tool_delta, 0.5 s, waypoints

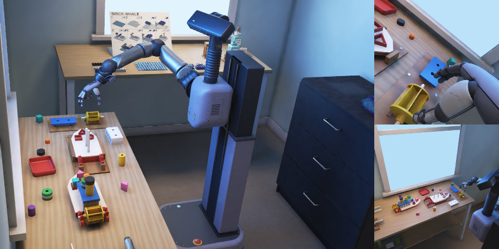R -358 964 1959, 9 97 -25, -95 0 -33, 68, tips 13 -1 104, 20 80 106, 5 80 105, -9 34 56. Base. Camera 1063, 5 46 89, 99 -11 0

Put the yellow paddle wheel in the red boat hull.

R501493540500499498489t500507500i500495500m500493500r500501500 B500500500
